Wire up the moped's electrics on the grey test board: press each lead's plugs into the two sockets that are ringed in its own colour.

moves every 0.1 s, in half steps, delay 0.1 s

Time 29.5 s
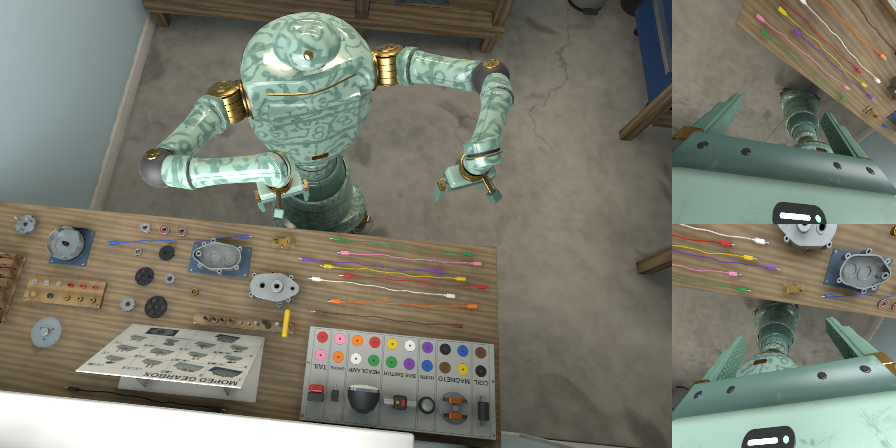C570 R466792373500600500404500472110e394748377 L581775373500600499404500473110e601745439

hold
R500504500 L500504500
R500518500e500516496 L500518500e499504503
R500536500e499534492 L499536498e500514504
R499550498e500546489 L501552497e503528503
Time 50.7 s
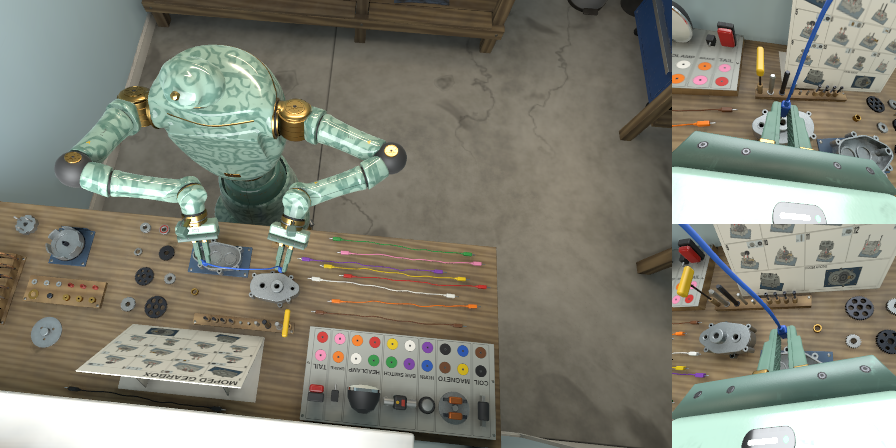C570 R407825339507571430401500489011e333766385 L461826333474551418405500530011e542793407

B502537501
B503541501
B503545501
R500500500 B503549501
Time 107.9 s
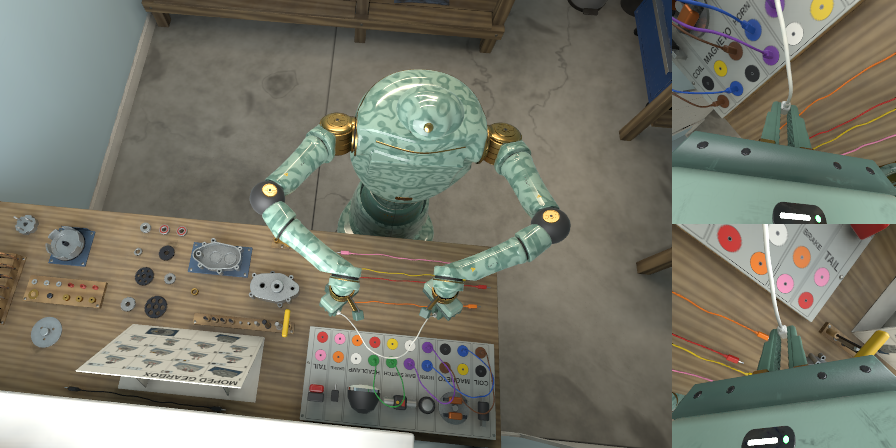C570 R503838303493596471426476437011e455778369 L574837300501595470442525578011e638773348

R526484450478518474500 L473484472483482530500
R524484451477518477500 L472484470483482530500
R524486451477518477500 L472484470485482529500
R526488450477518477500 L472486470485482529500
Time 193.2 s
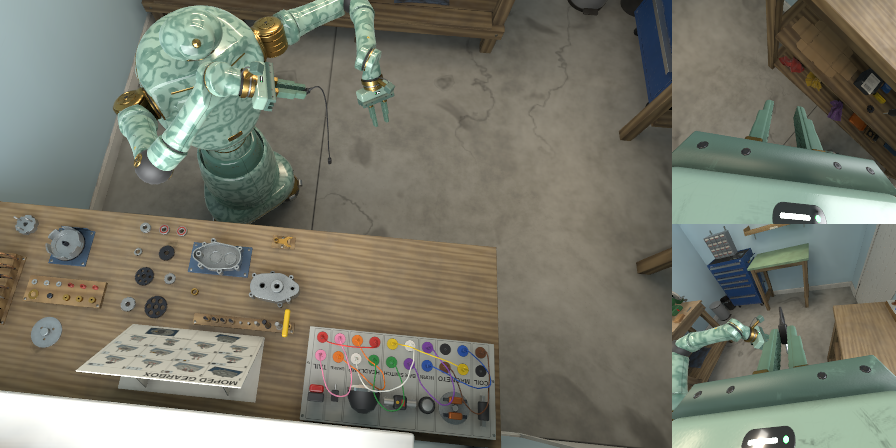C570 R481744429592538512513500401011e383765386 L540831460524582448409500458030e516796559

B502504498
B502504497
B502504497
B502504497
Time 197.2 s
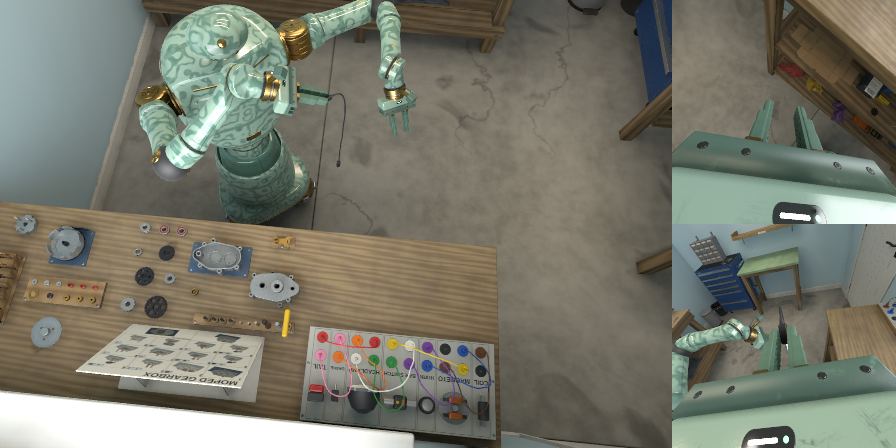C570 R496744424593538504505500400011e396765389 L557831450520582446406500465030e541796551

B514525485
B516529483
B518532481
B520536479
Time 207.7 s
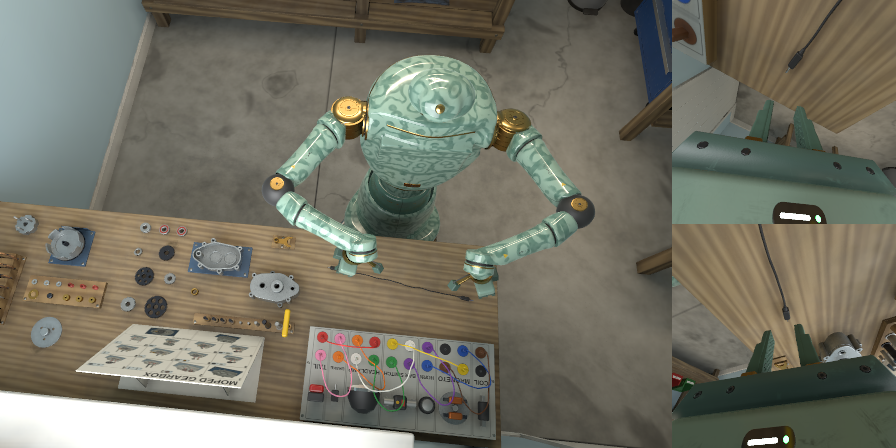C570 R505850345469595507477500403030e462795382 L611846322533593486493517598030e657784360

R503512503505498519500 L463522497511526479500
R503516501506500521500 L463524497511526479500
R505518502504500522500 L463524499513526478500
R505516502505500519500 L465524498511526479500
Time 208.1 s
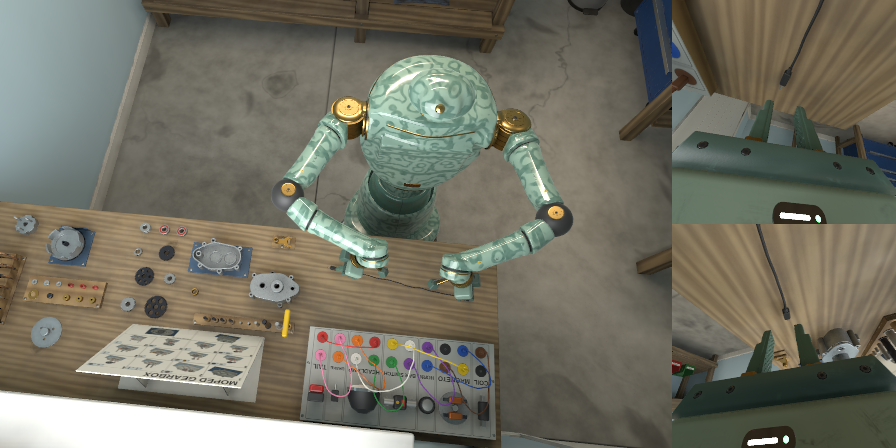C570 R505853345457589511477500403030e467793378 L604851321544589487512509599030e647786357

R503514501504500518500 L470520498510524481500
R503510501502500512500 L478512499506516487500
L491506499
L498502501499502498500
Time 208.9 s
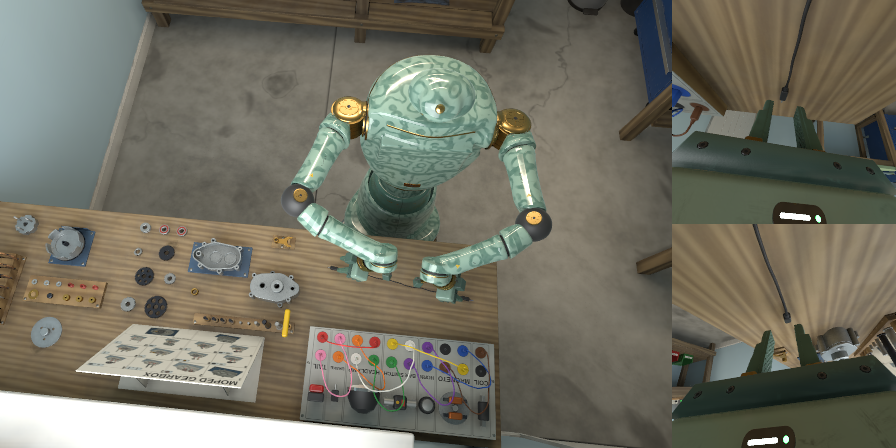C570 R506856345447584513477500403030e474792374 L599855321553584486526500596030e634789355

R487514499503506514500 L514516497497500486500
R475528496507512525500e542496480 L525530493493500475500
R475534494508514527500 L529534492492500473500
R479528495506512521500 L523530494494500479500
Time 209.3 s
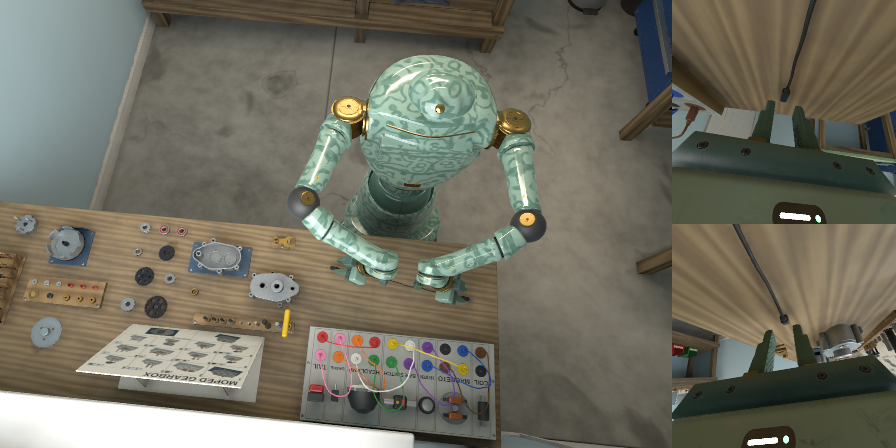C570 R502861344437575520470500405026e481792371 L603860319564575483526500597026e630792354

R487524500503506514500 L516524498496500489500
R492520503 L508518499498500494500
R494518502501500502500 L506518500
R496518501 L504518500
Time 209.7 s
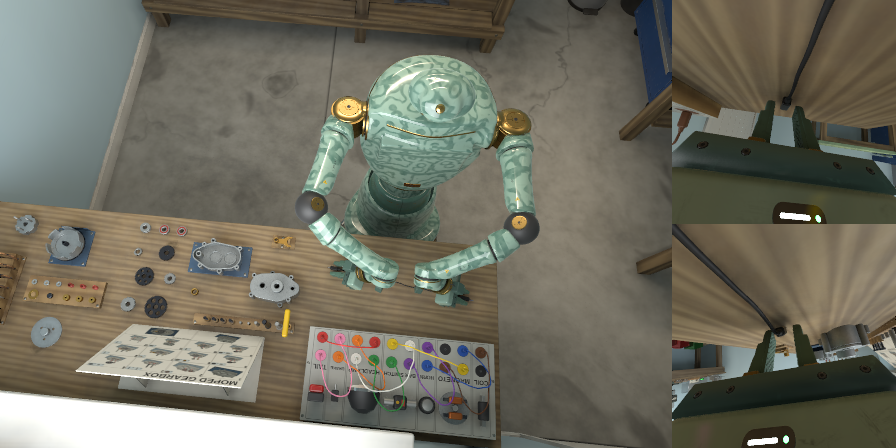C570 R500865344433571523467500406026e484795370 L605864318568571482526500597026e628795354

R499512503 L503510501
hold
hold
R501504502499500498475 L501506502500500500474
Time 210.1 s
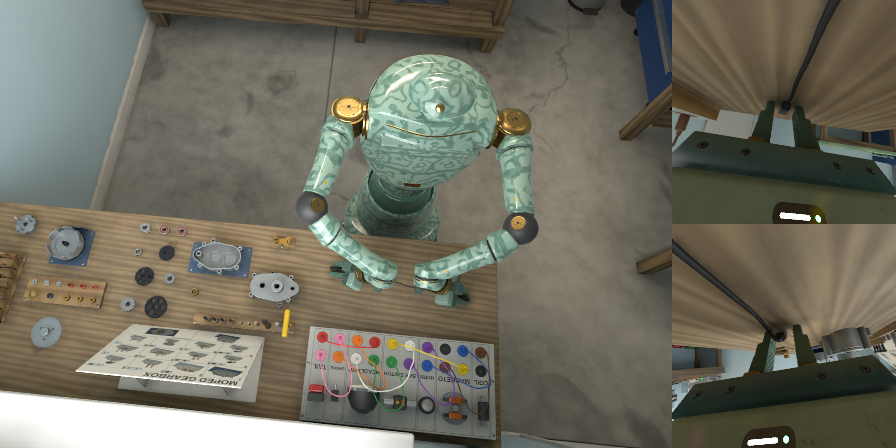C570 R499866344433570523467500406025e484796370 L606866318568570481526500597026e628796354

hold
hold
hold
hold
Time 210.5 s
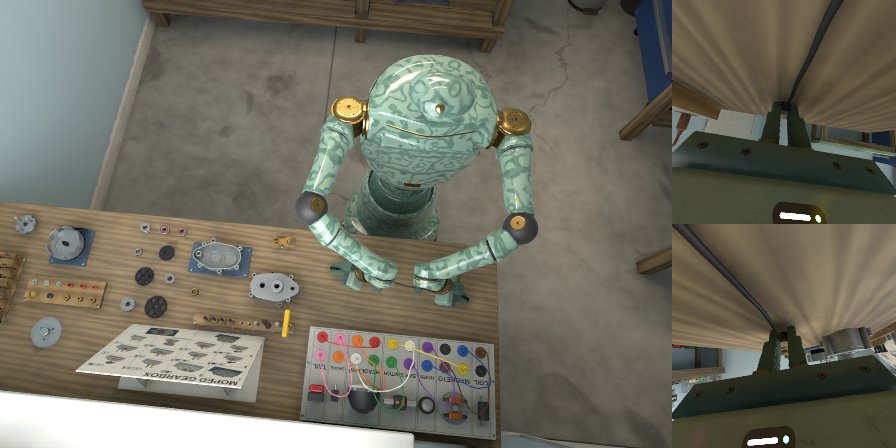C570 R500866344433570523467500406011e484796370 L605866318569570481526501597011e628796354

hold
R515482488490506489500 L504484494499492513500
R532460478480510480500 L505462485495486527500
R543442473476514475500 L505444479491482533500
R547442476478514476500 L503444480491480533500
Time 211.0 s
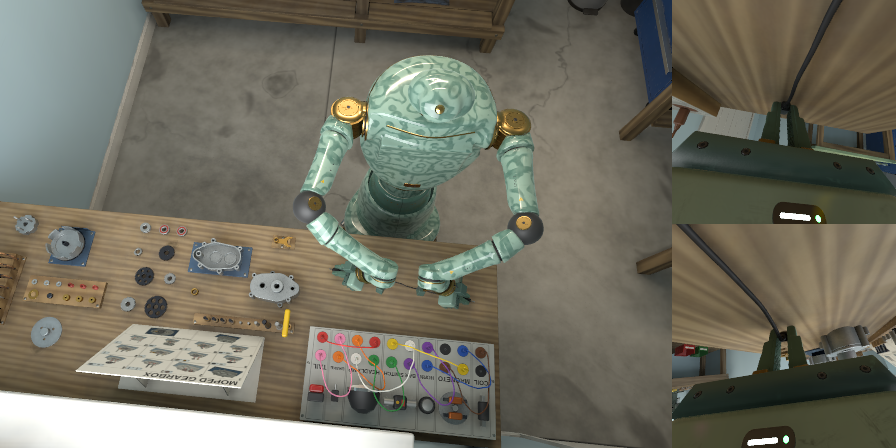C570 R504861341441578520463495407011e481791371 L606861316561578483519506598011e635792355

R548448474478512474500 L502448476489480534500
R548454469478512474500 L503454473489482534500
R551456464476514475500 L504458471490482531500
R554460461477514477500e504498499 L503462467490482531500
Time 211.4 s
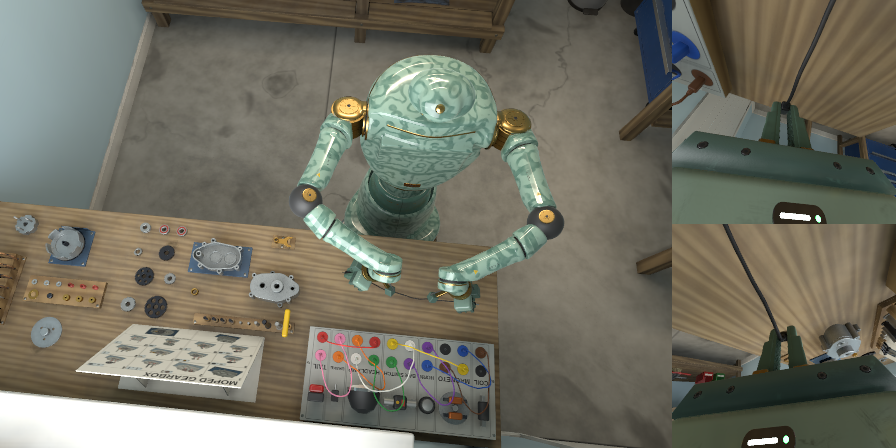C570 R513852336456589512454489412011e480787372 L606852312545588484505515599011e643788356

R557468458477512477500 L501466463488482532500
R560474455478512474500 L503470461489482534500
R564474453476512475500 L504472458491480533500
R566476452476514475500 L504476458490480531500
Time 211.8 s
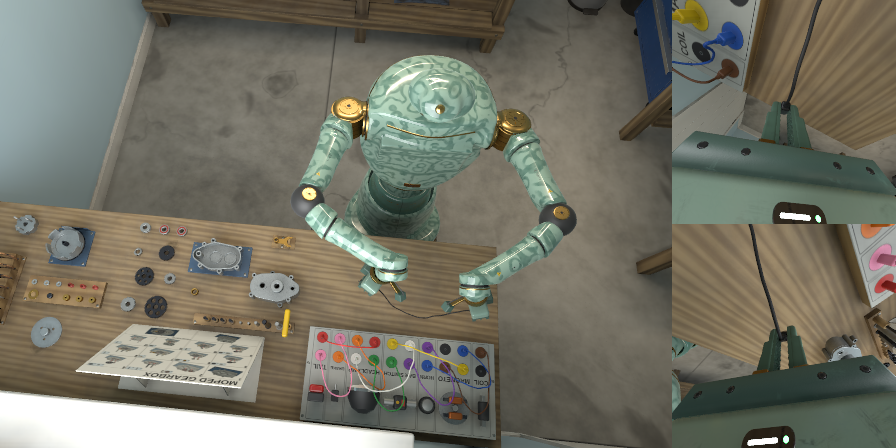C570 R526844326475597499442485420011e483787371 L607844303523596482485522596011e652787358

R567480450476514475500 L503478456488482532500
R568482447476512475500 L505480456489482534500
R570484447476512475500 L505480456489482534500
R569484445476512475500 L504480454488482532500
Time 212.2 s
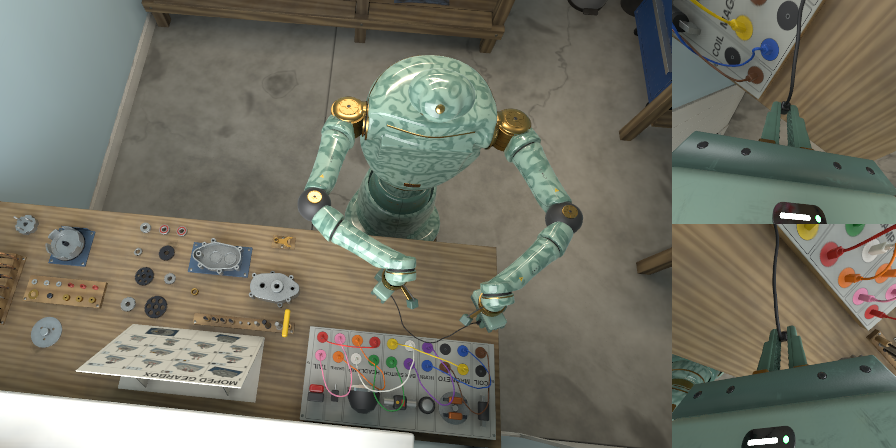C570 R538840317490599487432484428011e487789369 L608840295505597478469523592011e656789359

R569484445476512475500 L502482452488482532500
R569484445476512475500 L502484452488480532500
R571486444474512475500 L502482452489480534500
R571488444474512475500 L504484454489482534500
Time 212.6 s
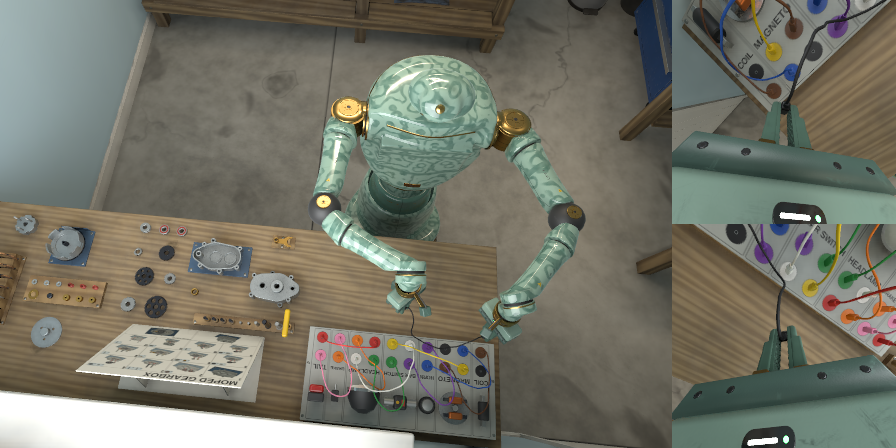C570 R553837305506596471423486438011e494792367 L608836285486594470452521585011e659792360

R573488443476512475500 L504484452488482532500
R571490444476514475500 L504486452488482532500
R571492444474514475500 L502488452488482532500
R571494444474512475500 L504492452488480532500
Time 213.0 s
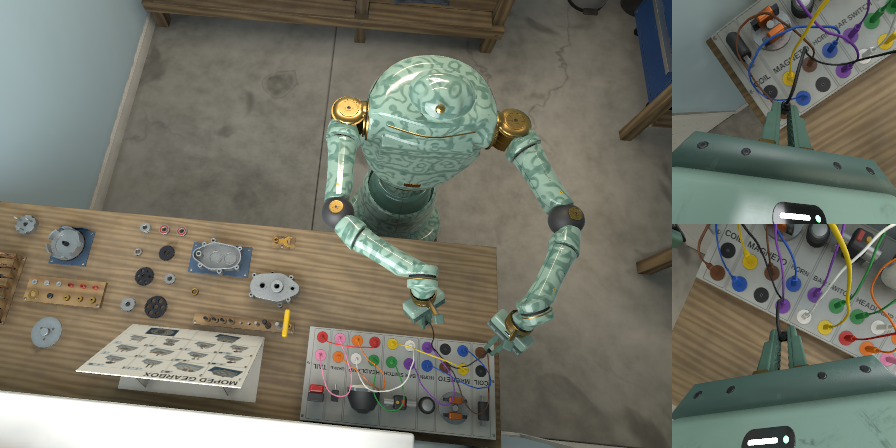C570 R568835293519587455415491447011e503795365 L609833274469586460437513577011e660795360

R573502443474512475500 L502498452489480534500
R568514447477512477500 L502512454490482531500
R547544466484508485500 L502542470492488520500
R522570484491504493500 L500568487495494510500
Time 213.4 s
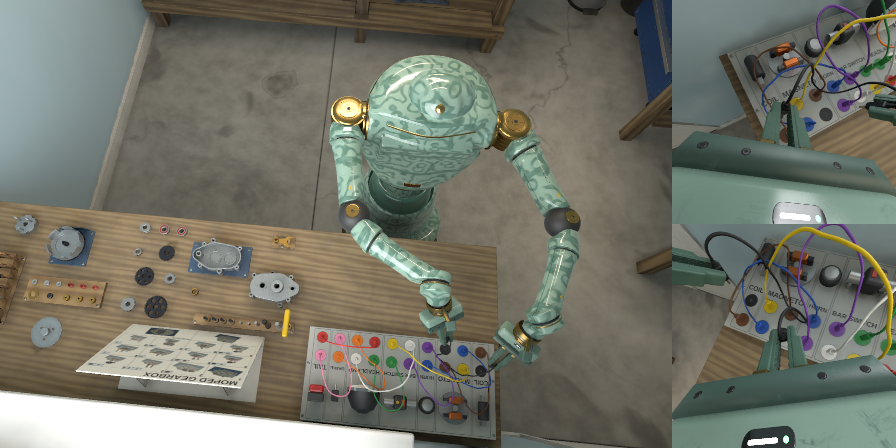C570 R584836281529573438409499457011e517802365 L610833263456573448425501566011e659803360

R505576496 L497574499
R503564501 L499562503
R501540502 L499540503
R501520502 L501520502
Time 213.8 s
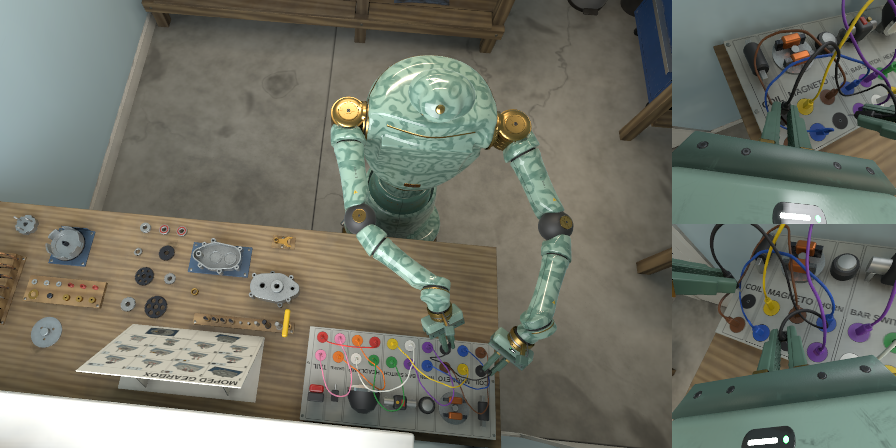C570 R586850279529571436409500459011e519809366 L610848262454571446424500565011e659810360

R499506503
hold
hold
hold
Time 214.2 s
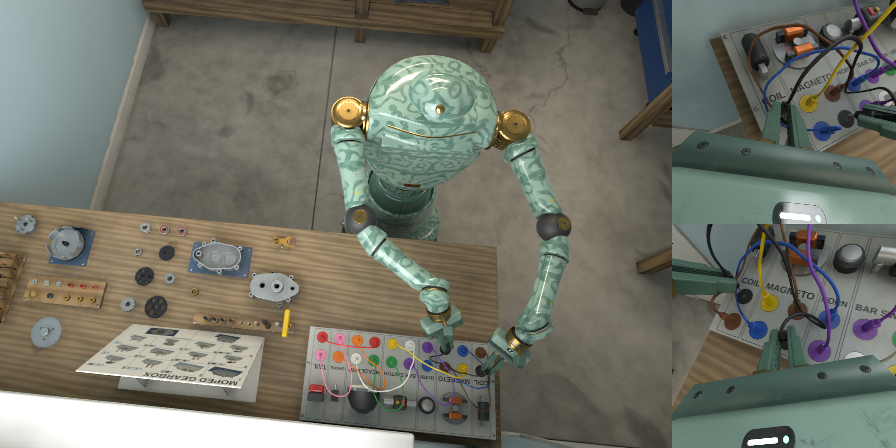C570 R586852279529571436409500459011e519810366 L610849262455571446424500565011e658811361

hold
hold
R499498503
hold
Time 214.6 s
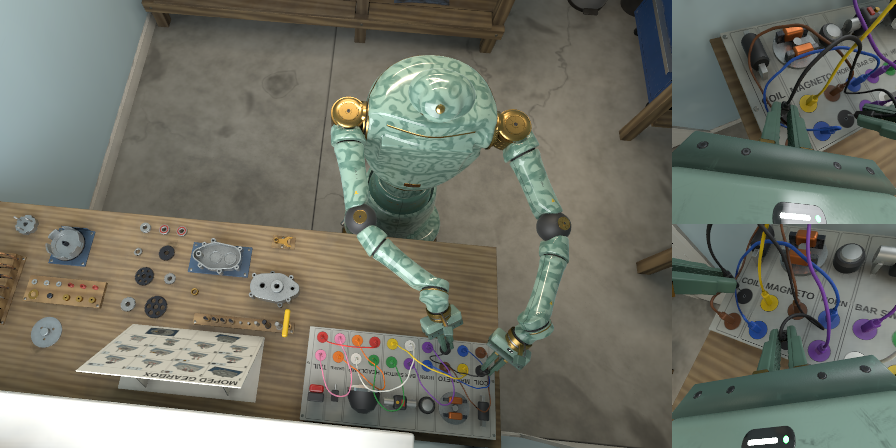C570 R586852279529571436409500459011e519810366 L610849262455571446424500565011e658811361

hold
hold
R499498503 L499498503
R498498507 L496498508 B502502500
R494498513e480494497 L494498513 B505504500
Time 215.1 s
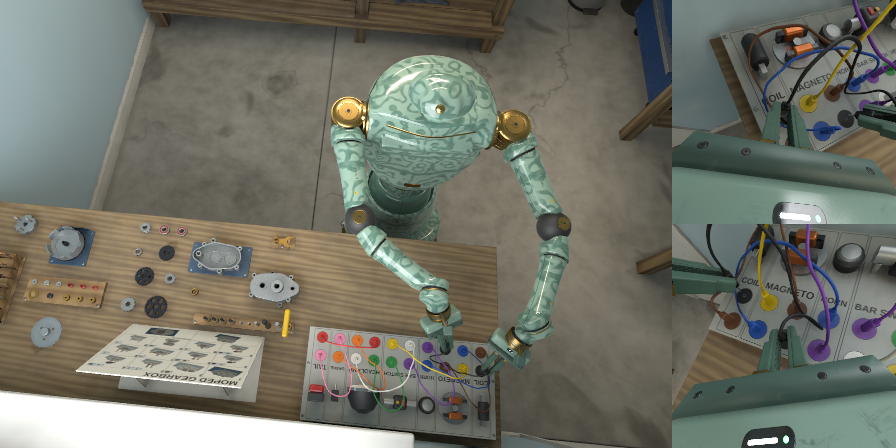C570 R585852280529571436409500458011e518810366 L610849262455571446424500565011e658810361

R491500516 L491500516 B508505500
R487500517 L490500519 B509506500
R487500524 L485498523e520492508 B511508500
R486498526 L484498527 B512509500
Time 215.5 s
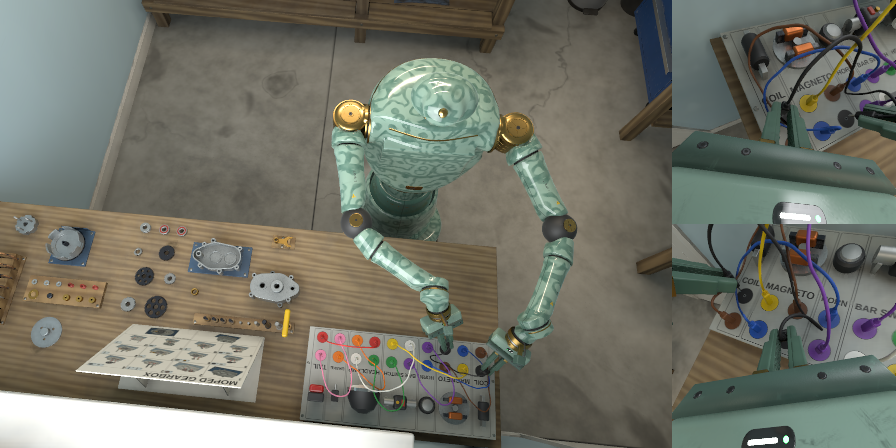C570 R585852280529571436409500459011e514809362 L609849262455571446424500565011e665810358

R486500526 L486498526 B512509500
R486500524 L486500524 B512508500
R486498524 L486498524 B511508500
R487498522 L487498522 B510507501
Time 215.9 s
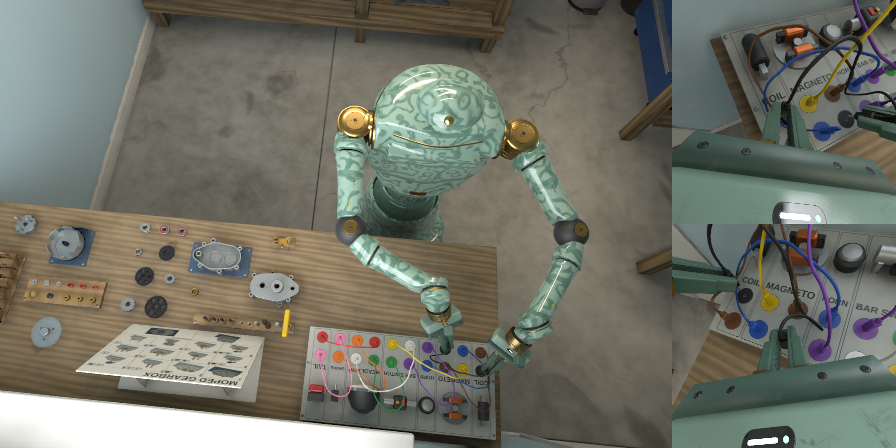C570 R586852280529571436409500459011e511810358 L610849262455571446424500564011e670810355

R492500518 L492498518 B508506501
R494498513 L494496513 B506504500
R495498508 L495498508
L496498506
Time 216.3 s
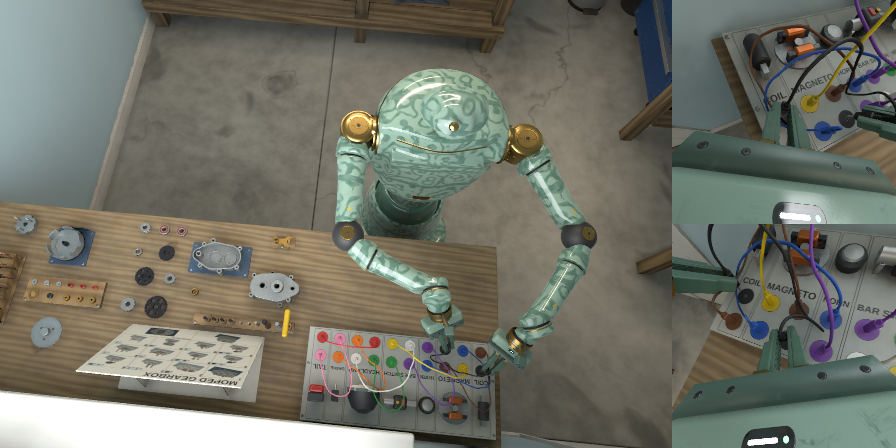C570 R586852279529571436409500459011e509810354 L610849262455571447424500565011e675809352

hold
hold
hold
hold
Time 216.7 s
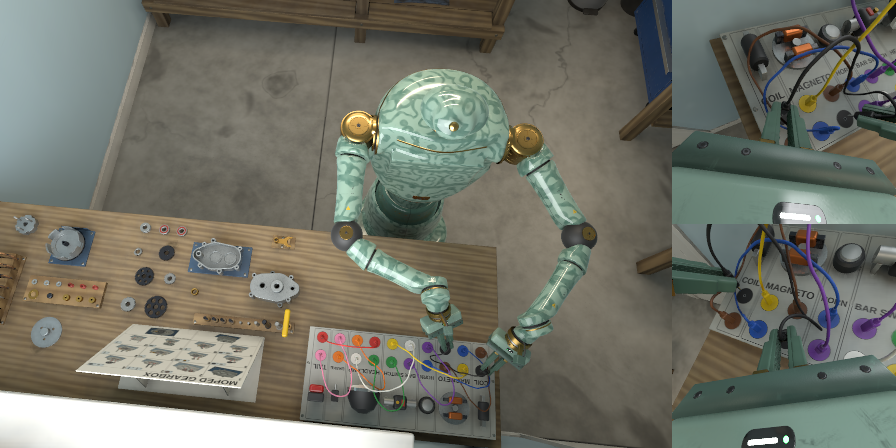C570 R585852280529571436409500459011e509810354 L610849262455571447424500565011e675809352

hold
R500498500510502505500
R501496497520504508500
R501494497525504510500
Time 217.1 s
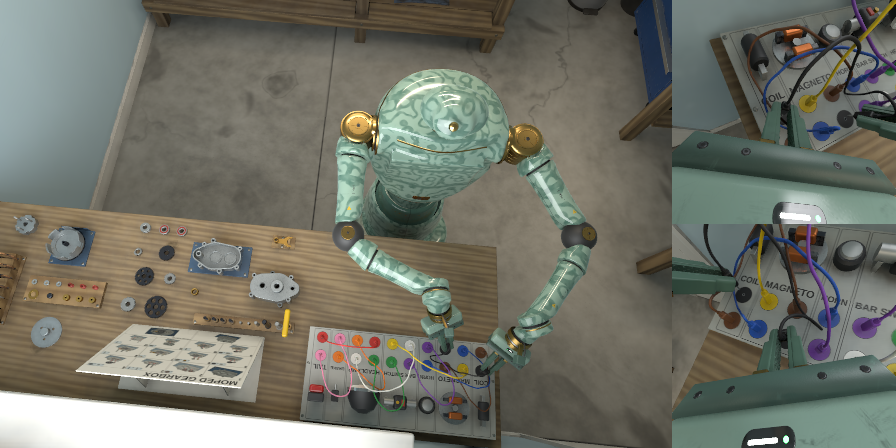C570 R585852279527575439409500459011e510809354 L610849262455571447424500565011e675809352

R500496500526504512500
R500496500523502511500
R502496499521502509500
R502496499515502505500
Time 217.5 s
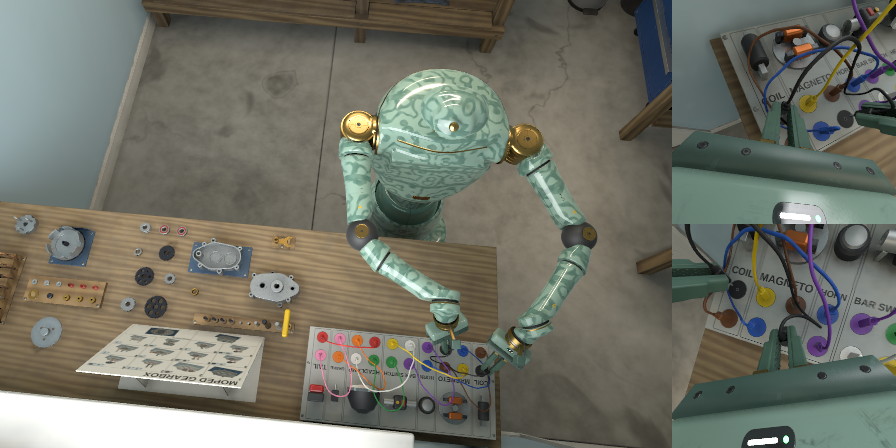C570 R586851279519587455408500461011e522804353 L610849262455571447424500565011e675809352

R501496502508502504500
hold
hold
hold
R499508503 L499506503
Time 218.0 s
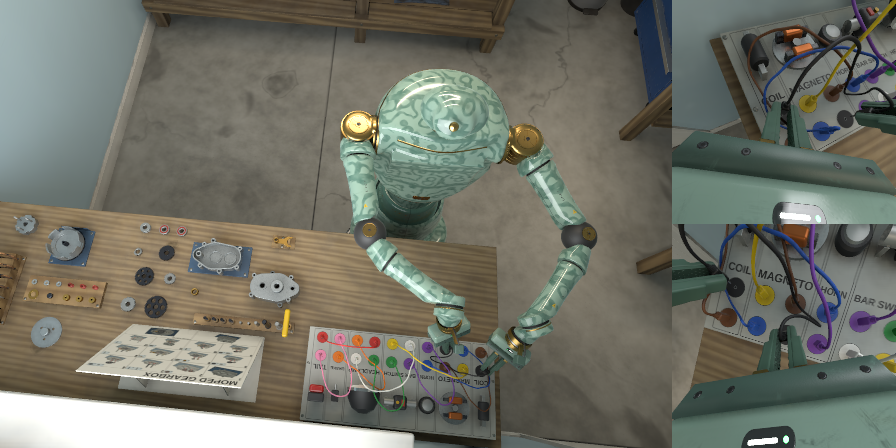C570 R586851279517589458408500462011e525803353 L610849262455571447424500565011e675809352

R497516503 L497514503
R497518503502500499500 L497516503
R499514503 L499514503
R501510502 L499512503
